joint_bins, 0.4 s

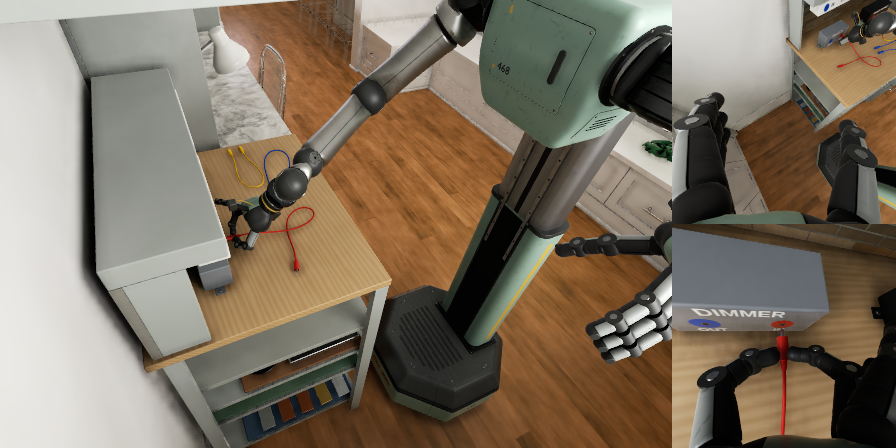R joints 36 22 -53 71 -3 -60 137, 728 -195 33, 65 -20 -73, 0 -96 27, 7, tips 0 -13 129, 23 103 128, 0 11 131, -23 99 132. L joints 111 120 -80 140 -68 19 172, 386 404 414, 65 -34 -68, -56 -82 -13, 126, tips 0 76 145, 23 -74 147, 0 -74 147, -23 -74 147. Torso joints 923. Base. Camera 788 517 783, -32 -63 -71, -91 41 5

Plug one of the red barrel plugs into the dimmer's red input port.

131 125 129 121 127 131 126 0 128 128 128 128 128 128 128 128 128 128 128 128 128 128 128 128 128 128 128 255 128 128 128 128 128 128 128 128 128 128 128 128 128 128 128 128
